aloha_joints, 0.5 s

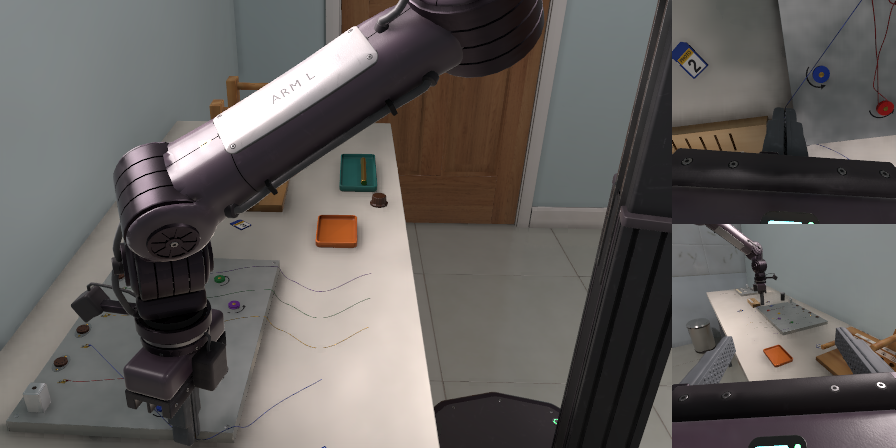R joints 12 76 -76 92 18 63 -143, 327 -233 1039, 25 96 -7, 96 -25 10, 110. L joints 18 49 -26 43 -56 -23 -129, 395 540 831, 2 2 -100, -2 -100 -2, 1. Torso joints 945. Base. Camera 113 944 1327, 25 -84 -48, -96 -29 0
[0.314, 0.848, -0.459, 0.749, -0.977, -0.410, -2.258, 0.01, 0.213, 1.324, -1.323, 1.611, 0.310, 1.094, -2.495, 1.00, 0.945, 0.000, 0.000, 0.000]

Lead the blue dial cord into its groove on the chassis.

[0.198, 0.855, -0.376, 0.913, -0.991, -0.473, -1.980, 0.04, 0.213, 1.324, -1.323, 1.611, 0.309, 1.094, -2.495, 1.00, 0.945, 0.000, 0.000, 0.000]
